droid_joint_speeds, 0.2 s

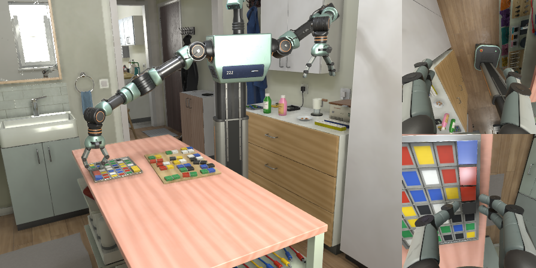R joints 6 63 40 64 -68 31, 313 -778 40, 2 -10 -99, 25 -96 10, 34, tips 0 -26 146, 12 26 147, -12 26 147. L joints 13 121 139 -60 77 -48, 314 325 392, 0 0 -100, 0 -100 0, 126, tips 0 75 145, 12 -74 147, -12 -74 147. Torso joints 820. Base. Camera 1838 -603 564, -94 20 -26, 22 98 -4

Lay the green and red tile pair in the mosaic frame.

[-0.67, 0.27, 0.87, 0.38, 0.00, 0.36, 0.64, 0.000, -0.012, 0.000, 0.000, 0.009, 0.000, 0.000, 0.009, 0.000, 0.00, -0.01, 0.00, -0.01, 0.01, 0.00, 0.00, 0.000, 0.000, 0.000, 0.000, 0.000, 0.000, 0.000, 0.000, 0.000, 0.000, 0.000, 0.000, 0.00]
